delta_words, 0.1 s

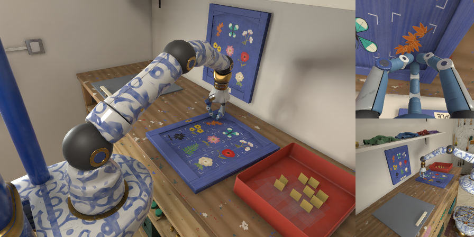R 201 551 912, 3 100 7, -30 -6 95, 7, tips 0 -11 147, 10 6 147, -10 6 147. Base. Camera 593, 2 53 85, 100 -3 0

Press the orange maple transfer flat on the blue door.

R right 3 down 2 away 14 tipaway 3 ccw 10 tipright 2 close 1t500500500i501499500m500500500 B500500500
